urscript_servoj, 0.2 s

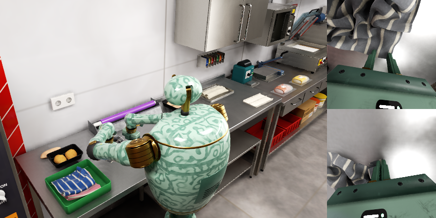R joints 61 6 -68 52 81 -97 -35, 551 -71 18, 8 0 -100, -95 -30 -8, 2. L joints 67 15 -82 60 97 -95 1, 528 107 20, 0 -1 -100, -96 -28 0, 31. Torso joints 490. Base. Camera -669 768 1105, 64 -59 -48, -67 -75 3
servoj([1.0668, 0.0998, -1.1908, 0.9161, 1.4224, -1.6984, -0.6075]) # right
rq_move(249) # right
servoj([1.1622, 0.2549, -1.4252, 1.0536, 1.6868, -1.6505, 0.0132]) # left
rq_move(183) # left
set_torso([0.490])
set_base([0.000, 0.000, 0.0000])

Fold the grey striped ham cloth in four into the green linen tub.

servoj([1.0690, 0.0961, -1.1901, 0.9079, 1.4219, -1.6961, -0.6122]) # right
rq_move(241) # right
